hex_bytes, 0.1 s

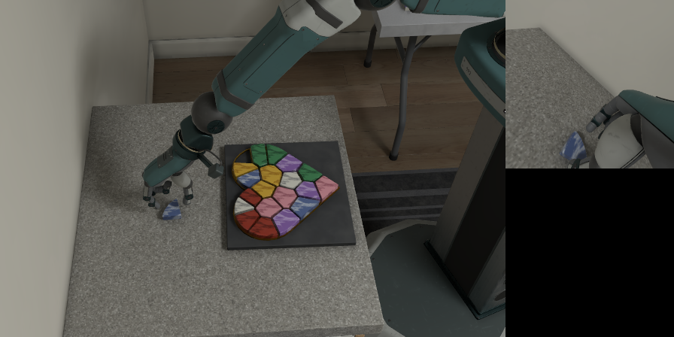R -161 1021 760, 9 99 -5, -99 8 -12, 29, tips 15 16 124, 15 77 125, 7 44 74. Base. Camera 1063, 0 77 64, 100 0 0

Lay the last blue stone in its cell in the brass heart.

8027FF8087E78147F5BFB7FF7CD80D7F583680D8007F3826800800800
